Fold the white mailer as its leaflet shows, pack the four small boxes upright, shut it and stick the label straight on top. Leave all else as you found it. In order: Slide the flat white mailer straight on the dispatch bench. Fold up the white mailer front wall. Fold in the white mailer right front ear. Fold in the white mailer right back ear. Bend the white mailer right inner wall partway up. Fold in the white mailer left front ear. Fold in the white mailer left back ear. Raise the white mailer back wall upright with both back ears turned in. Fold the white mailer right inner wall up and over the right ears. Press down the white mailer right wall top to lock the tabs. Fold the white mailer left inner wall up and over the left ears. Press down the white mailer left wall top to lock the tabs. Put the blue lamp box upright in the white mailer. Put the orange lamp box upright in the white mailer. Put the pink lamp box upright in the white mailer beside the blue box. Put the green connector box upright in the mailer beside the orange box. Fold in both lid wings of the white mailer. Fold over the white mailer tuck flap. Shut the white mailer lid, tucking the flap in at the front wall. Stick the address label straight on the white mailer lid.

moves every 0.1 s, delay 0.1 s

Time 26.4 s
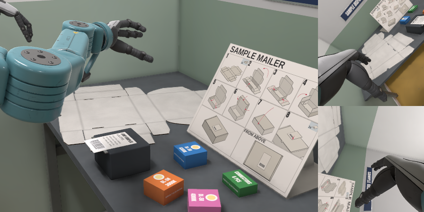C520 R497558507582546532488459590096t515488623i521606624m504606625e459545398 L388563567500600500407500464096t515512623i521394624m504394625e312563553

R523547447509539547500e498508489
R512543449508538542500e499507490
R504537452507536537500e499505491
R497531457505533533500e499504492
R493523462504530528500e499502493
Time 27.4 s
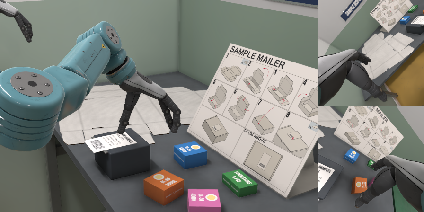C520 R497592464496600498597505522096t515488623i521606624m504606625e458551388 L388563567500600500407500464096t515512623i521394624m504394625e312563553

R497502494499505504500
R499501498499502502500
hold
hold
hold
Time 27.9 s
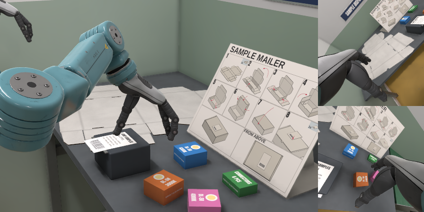C520 R496593461489599498598511515096t515488623i521606624m504606625e458551388 L388563567500600500407500464096t515512623i521394624m504394625e312562553

L501501502499499499500
L504504505498498498500e504505498
L509509510496496497500e509510497
L515514514494495497500e514515496
L520519517492494496500e520519495
L526525518490493495500e526522493
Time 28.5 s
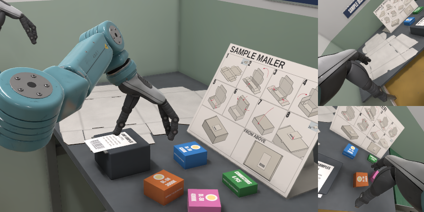C520 R496593461489599498598511515096t515488623i521606624m504606625e458551388 L392567570504600494409501460096t515512623i521394624m504394625e315566552

L534532516489493496500e533525491
L543537512489494497500e541524490
L552540505490496498500e547522489
L561541496491498500500e553519488
L569539486493501501500e559514487
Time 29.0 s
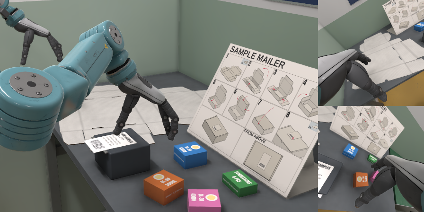C520 R496593461489599498598511515096t515488623i521606624m504606625e458551388 L412584577511596475413497450096t515512623i521394624m504394625e334578548

R500500500 L574534476496505503500e562508486
L576527468500507504500e563501486
L575519463504509504500e561494485
L571511460507510504500e558488484
L564503461510510504500
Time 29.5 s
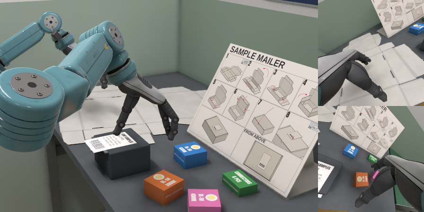C520 R496593461489599498598511515096t515488623i521606624m504606625e458551388 L449601564502595469410488459096t515512623i521394624m504394625e367580542

L556497464512510503500
L547493469513510503500
L537491474512508502500
L528491480510506501500
L519492487508504500500
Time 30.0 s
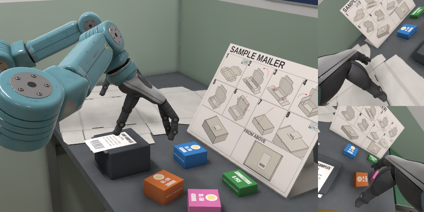C520 R496593461489599498598511515096t515488623i521606624m504606625e458551388 L477600547491599489405488473096t515512623i521394624m504394625e391570534

L511495493505503500500
L504498497
hold
hold
B502502502
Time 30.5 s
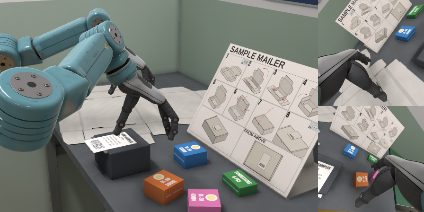C520 R496593461489599498598511515096t515488623i521606624m504606625e458551388 L482598544490599497403489476096t515512623i521394624m504394625e396567532

B508508509
B517518519
L501502503 B526528529
B532537537
B537542543
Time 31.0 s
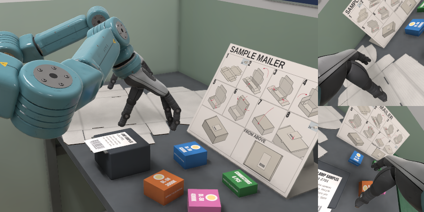C520 R498593478490599498597511521096t515488623i521606624m504606625e464551403 L480597560490599497405490471096t515512623i521394624m504394625e394567543

B539544546
B539544546
B537542544
B533537539
B527530531
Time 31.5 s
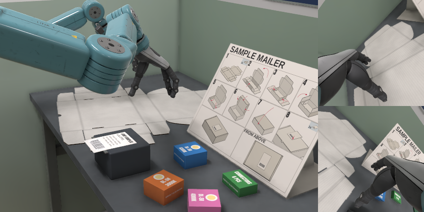C520 R498593534490599496592511537096t515488623i521606624m504606625e478551453 L467598612491599495411489455096t515512623i521394624m504394625e385567580

B519521522
B509511511
hold
hold
hold
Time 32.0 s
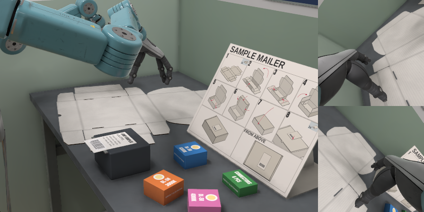C520 R495593557490599495589511544096t515488623i521606624m504606625e481551475 L458598632491599494415489449096t515512623i521394624m504394625e379567595

hold
hold
hold
hold
hold
hold
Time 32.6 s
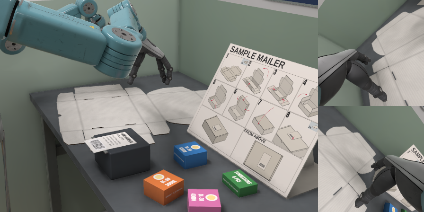C520 R495593556490599495589511544096t515488623i521606624m504606625e481551475 L458598631491599494415489449096t515512623i521394624m504394625e379567594

Li499500500m500507500
Li497500500m500533494
Li495500500m501555473
Li495500500m502550457
Lm502526461
Lm501508479
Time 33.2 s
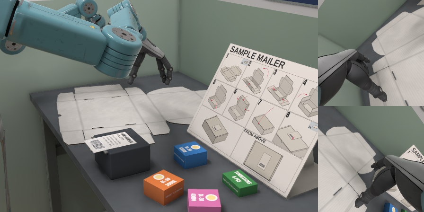C520 R495593556490599495589511544096t515488623i521606624m504606625e481551475 L458598632491599494415489449075t515512623i516395624m505449599e379567594

Lm500502493
Lm500501495
hold
hold
hold
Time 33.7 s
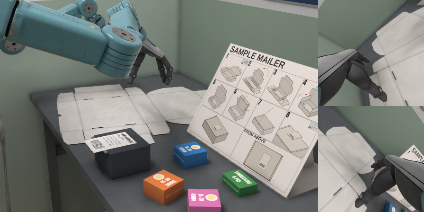C520 R495593556490599495589511544096t515488623i521606624m504606625e481551475 L458598632491599494415489449072t515512623i515395624m506457575e379567594

Ri499500500m500493500
Ri497500500m500467494
Ri495500500m501445473
Ri495500500m502450457
Rm502473461
hold
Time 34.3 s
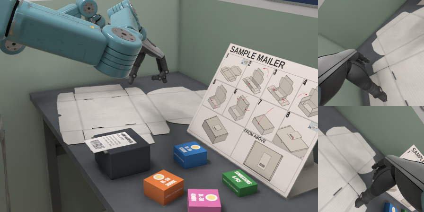C520 R495593556490599495589511544075t515488623i516605624m505551599e481551475 L458598632491599494415489449072t515512623i515395624m506457575e379567594

hold
Rm500500495
hold
hold
hold
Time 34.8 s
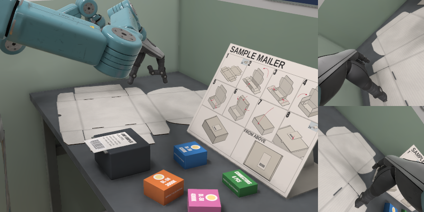C520 R495593556490599495589511544072t515488623i515605624m506544575e481551475 L458598632491599494415489449072t515512623i515395624m506457575e379567594

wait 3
R507517496t500503501i500491502 L499514511500498499500
R514534491500499500500t500509502i500490502 L498528522501495499500
R519546488500498500500t500511501i500491501 L497538529501493499500
R520549488501498500500t500512500i500495500 L498541531502493498500
R516553490t500503500i500496500 L498546525502495498500
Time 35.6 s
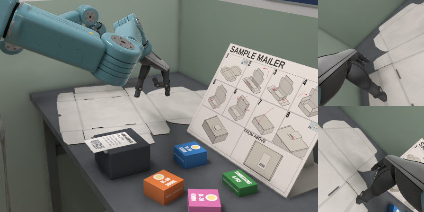C520 R500604553490599495589511545059t515496625i515595626m506544575e480555471 L458608639492600494418490444072t515512623i515395624m506457575e379567594

R511552493500499499500t500503500i500497500e492515498 L498547517501496499500
R505541497t500506501i500493501m500500499 L499537508
R500525499500499500500t500501500i500499500 L499524502
R493512502501496500500t500503500i500496500 L493511498501499499500
R486506505500493500500t500512500i501488500m500500497 L486504496501497499500
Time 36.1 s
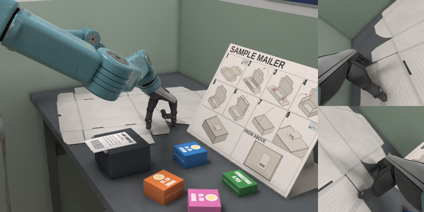C520 R506627551491599495588510547047t515504625i515588626m506544574e476563470 L456628647494600495421492439072t515512623i515395624m506457575e382564594

R480505508499490501500t500520499i502480499 L480503496500496500500
R477505509499488501500t500496499i502503500m500500501 L478502496499496501500
R478505508499489502500i502510500 L477501494499495501500i500502501
R480504507499490502500i502515500 L477501493500495501500i500503501
R487505505i503510500 L477501495500495500500
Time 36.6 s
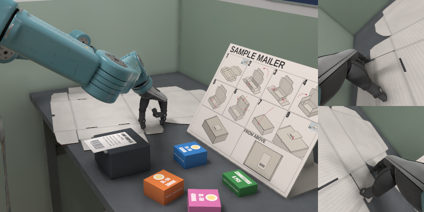C520 R498627554493600495580509560042t515508625i514586625m506544573e475564470 L447628644495600496425493434073t515512623i515392623m506457575e371575592

Ri503506499 L478501495499496500500i500504501
L478501495499496501500
R497504500499499502500i503501500 L478501495499495501500
R498504500 L477501495500495501500i500503501
Ri502498501 L477502495500495501500
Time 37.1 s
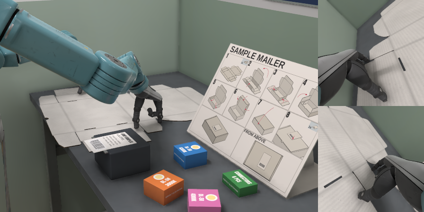C520 R495627555493600495576509564052t515503624i515596624m506544574e475564470 L435628641496600495431493428072t515512623i516394623m506457575e358583589

Ri501497501 L480502496499496500500
Ri501496501 L483502497499496501500
Ri500495501 L489502498i498505501
Ri500495501 L496501499500499501500i498506501
Ri500494501 L499502500i498507502
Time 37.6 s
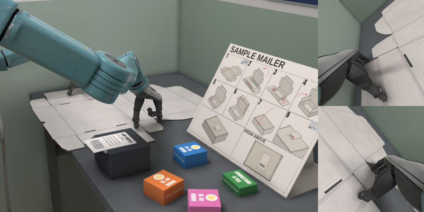C520 R495627556493600495576508564052t515503624i516595625m506544574e475564470 L426628639496600495436494423072t515512623i517394623m506457575e350586587

Ri500493501 Li498507502
Li499508502
Ri500493501 Li499509502
Ri500492501 Li499510502
Ri499492501
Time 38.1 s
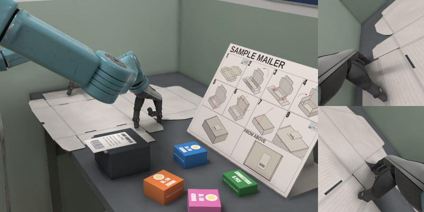C520 R495627556493600495576508565051t515503624i516593625m506544574e475564470 L426628639496600496436494423070t515512623i515399625m506457575e350586586

Ri499492501 Li499509502
Ri499492500 Li500509502
Ri500492500 Li500509502
Ri500492500
Ri500493501
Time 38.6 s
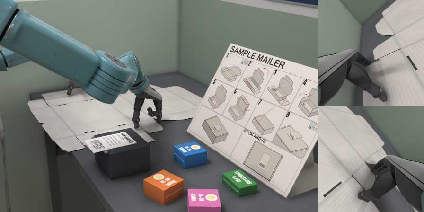C520 R495627556493600495576508565049t515503624i515590625m506544574e475564470 L426628639496600496436495423068t515512623i515402626m506457575e350586586

Li501507501
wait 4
Ri501495500 Li501507502
hold
Li501507501
Li501506501
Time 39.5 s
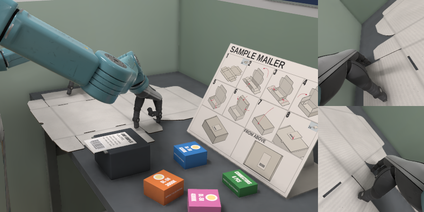C520 R495627556493600495576508565049t515503624i515590625m506544574e475564470 L426628639496600496436495423067t515512623i515404626m506457575e350586586

R498501498t500501499i500494495 L501500499498501501500i501505501
R495487499498499501500t500506494i500490487 L505487497498503501500
R488474500499497501500t501512485i501490483 L510475494498506500500
R470478499500494500500t500511484i501492488e505494493 L514477487498512500500i499493499
R453493497501492499500t500510489i501491495e500503492 L515489479498516500500i499488497
R445501496501490499500t500509495i500497499e495509493 L514497475498518499500i499489497
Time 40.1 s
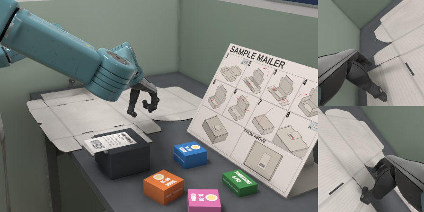C520 R488620555493600494573509568031t516515611i516577608m506544574e477562468 L429620636496600494429493430066t515512623i516406627m506457575e351585589

R444503495501490500500t500503499i500498500e493511495 L514498475498519498500i500493498
R443503495501490500500t500502499i501495499m500500499e492512499 L513499475498519498500
R443503495501490500500t500499500i500498500m500500501e490513502 L514499475498519499500
R444503495501490499500t501502500i500499500m500500501e489513504 L514499475498519499500
R443503495501490499500t500503499i500497499m500499500e487513507 L513499474497519499500
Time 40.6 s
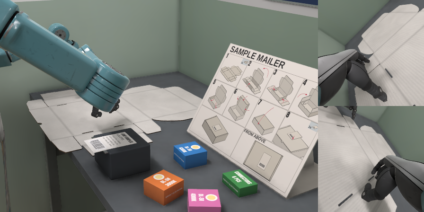C520 R459621553496600495560506580020t516521606i517569607m506544574e473568466 L437619623495600493410492458072t515512623i515394624m506457575e353584589

R443503495501490499500t501507498i502492497m500500497e486513509 L513500474497518499500
R444504496501491500500t500501500i500499500m500500499e484514511 L514499475498518499500
R446508496501492500500i499504502m500500501e480515513 L514499475498519499500
R449512498500493500500i499505502e477516514 L513500475498519499500
R456515499500496500500e477515513 L513499475498518499500
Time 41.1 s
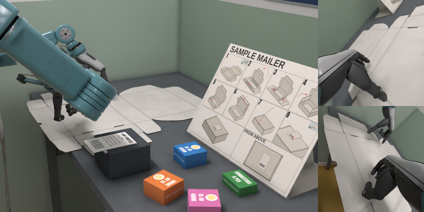C520 R429623550498600497545504589016t517525606i517567607m506543573e465576471 L444619609494599491401493491072t515512623i515394624m506457575e357583589

R466516501500498500500 L513500475497518499500
R482510501 L514499474497519499500
L514499474498519499500
L514499474498518498500
R500500500 L513500475498518499500
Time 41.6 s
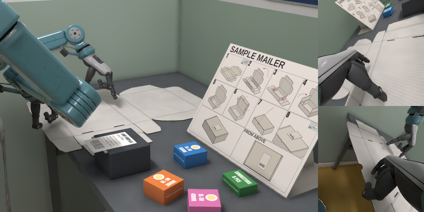C520 R415629550499600497541503591018t516524606i517570608m506543574e456581476 L451618596492599489404495526072t515512623i515394624m506457575e366580589

L513500475498519499500
L514500475498519499500
L514505475498518499500
L512512477498517499500
L508524485498511499500
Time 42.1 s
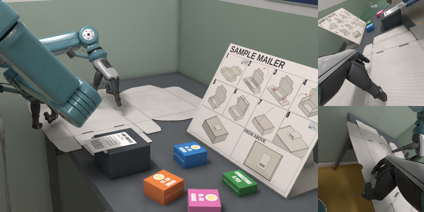C520 R415629550499600497541504591018t516524606i517570608m506543574e456581476 L459619582490599489418499557072t515512623i515394624m506457575e377576586

L503532494
L501529499
L500519500
L498516501
L497515501500500501500t498496501
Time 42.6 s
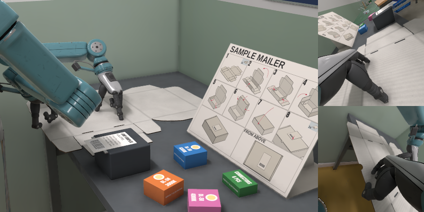C520 R414629550499600497541503591018t516524606i517570608m506543574e456581476 L461629578491599488424501565074t517515622i516395624m506457575e383574582

Li498499499
Lt497494502
Lt496494502i498498499
Lt495493502i497497499
R502500501 Lt495492502
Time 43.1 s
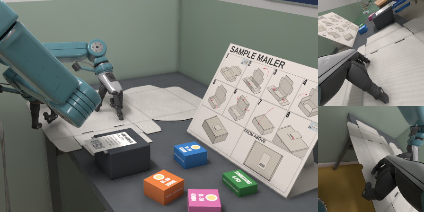C520 R414629550499600497541503591018t516524606i517570608m506543574e456581475 L462629578491599488424501565074t518516622i516396624m506457575e383574582

Lt494491503
R502501501 Li498498499
R502501501 Lt495491502
Lt494490502
Ri500499500
Ri503494502 Lt494489503
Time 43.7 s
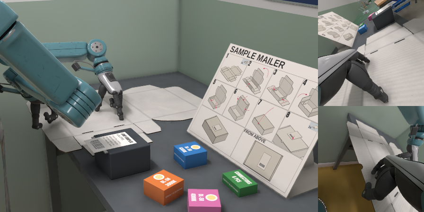C520 R415629550499600497541503591018t516524606i517570608m506543574e457581475 L461629578490599488424500565074t517515622i516394624m506457575e383574582

Ri503490495 Lt493489503i497499499
Ri503490495 Lt493488503
Ri502490494
Ri501491494 Lt493488503
Ri500492493 L498515501
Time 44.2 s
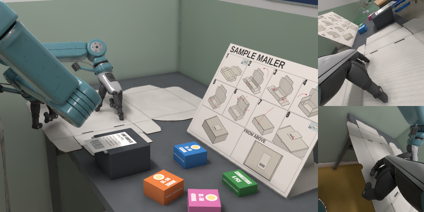C520 R415629550499600497541503591012t516524606i521558603m506543574e457581475 L461629578490599488424500565074t516514622i515393623m506457575e383574582

Ri500492493 Lt493487503i498500500
Ri500493492
Ri500493492 Li498501500
Ri499494492 Lt493487503
Ri499495492
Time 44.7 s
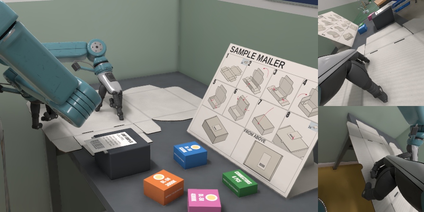C520 R415629550499600497541503591005t516524606i521545591m506543574e457581475 L461629578490599488424500565073t516514623i515393623m506457575e383574582

Ri499496492
Ri499496491 Lt492486503i498502500
Ri500497491 Li498504500
Ri500497492 Lt492485503i498505501
Ri500497495 Li498507502
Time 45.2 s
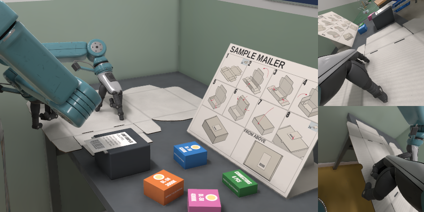C520 R415629550499600497541503591002t516524606i520538577m506543574e457581475 L461629578490599488424500565074t516514622i515393623m506457575e383574582

Li498509503
Ri500499499 Lt492484503i498511503
Li498513503
Lt492483503i499514503
Lt492482504i499516504
Lt492481504
hold
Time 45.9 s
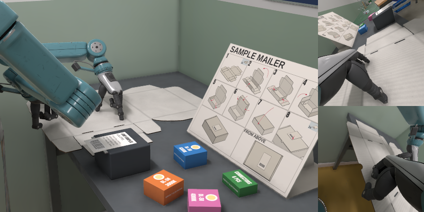C520 R415629550499600497541503591000t516524606i520535572m506543574e457581475 L461629578491599488424501565074t515515622i515395623m506457575e383574582

Lt492480504
hold
Lt492479504
hold
R501502501
R497509498 Lt493478504
R494517496
R495522497
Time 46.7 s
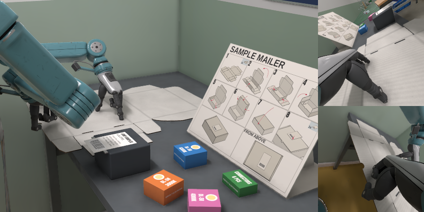C520 R414631549499600497541503591000t516524606i520535572m506543574e456581475 L461629578491599488424501565073t515514622i515396624m506457575e383574582

R501521500 Lt493477504
R511514506502500499500
R519509509502500499500e507496498 Lt493477504
R520501508501501499500e510494500 Lt493477504i500515503
R513493504501501500500 Lt494476504
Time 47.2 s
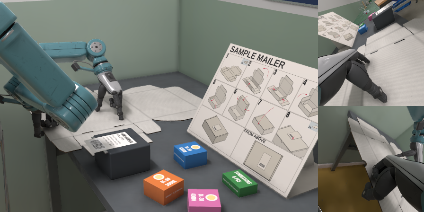C520 R416636551501600501541498591000t517523607i520535572m506542572e455582473 L461629578491599488424501565072t515514622i515396624m506457575e383574582

R510483504503500499500
R510477506505500498500
R515475508505501498500 Lt493475504
R520475511504502498500
R525477513502504499500e512488505
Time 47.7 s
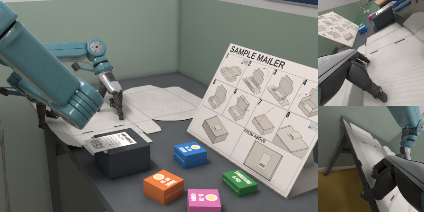C520 R421627553504600508542491590003t519521608i520535572m506543574e458580472 L461629578491599488424501565071t514513623i514396624m506457575e383574582

R528481514501507500500e510488508
R531489516499509501500
R532497516497509502500t498502499 Lt495476504i501514503
R531504515496509502500
R529510514495508503500
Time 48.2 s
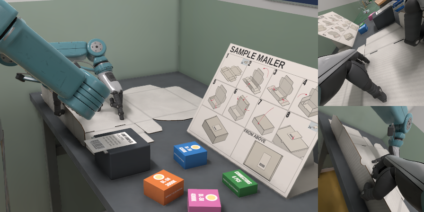C520 R433620559504600507553492584003t520521607i520535573m506543574e462576475 L461629578491599489424500565071t514512623i514396624m506457575e383574582

R526517513495508503500i500499498 Lt496477504
R523521511496507502500 Li502514503
R517520508498504501500e499499504
R516521507 Lt496477504
R516523506i500500501
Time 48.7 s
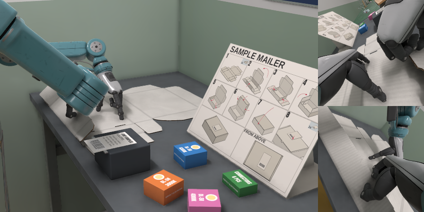C520 R441626563499600500562500579003t518521605i520535571m506543574e461575479 L461629578491599489423500564071t513512623i514396624m506457575e383574582

R516522504500501498500 Lt498478504i502514504
R503503503499500500500 L503503503499500501500t499478504i503514504
hold
R504504504501500500500
L498506499t500486503
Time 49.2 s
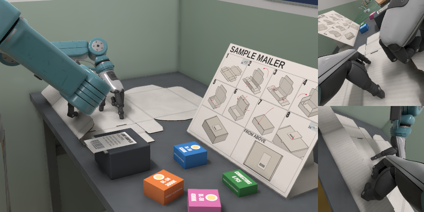C520 R441626564498600499561502579002t517522606i520535572m506543574e461575480 L463628579490599489423500564061t512505625i517401626m506457575e383574583

Lt502489502
R503505501 Lt503491502i500507501
Lt503493502i499506501
Lt504495501
Lt504496501i499504501
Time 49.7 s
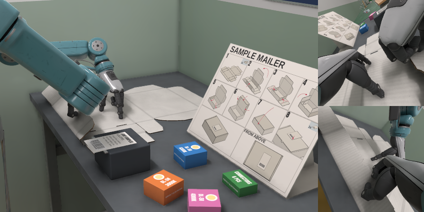C520 R441625564498600500561501579002t517523606i520535572m506543574e461575480 L462628579491599489424500565059t512504625i516404626m506457575e383573582

Lt505497501
Lt504499500i499503500
Lt506500500i500502500
Lt506500500i500501499
Lt507501500i500501500
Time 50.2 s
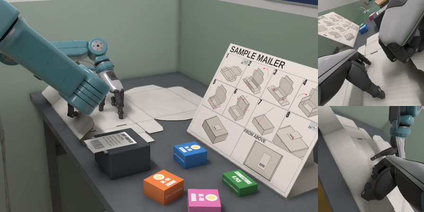C520 R441625564498600500561501579002t517523606i520535572m506543574e461575480 L462628579491599489424501565061t513507624i516404626m506457575e384573582

L498506500500499501500t506502500
Lt506502500
Lt503503500
Lt502503499
Lt502503499
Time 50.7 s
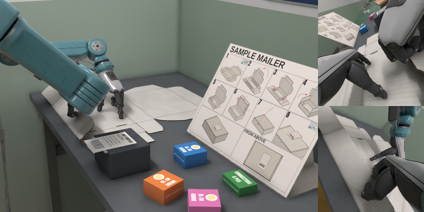C520 R441625564498600500561501579002t517523606i520535572m506543574e461575480 L462628579492599488424501565064t518509624i515404626m506457575e383573582

Lt501503498
Lt501504498
hold
Lt499502499
Lt497500501
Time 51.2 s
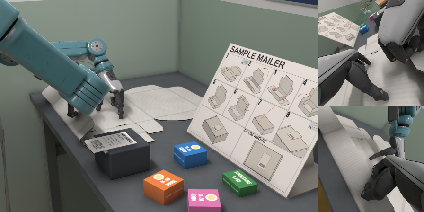C520 R441625564498600500561501579002t517523606i520535572m506543574e461575480 L462628579492599488423502564068t519513622i515404626m506457575e383574582

Lt497499501
hold
hold
Lt498499500
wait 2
Lt498499500
hold
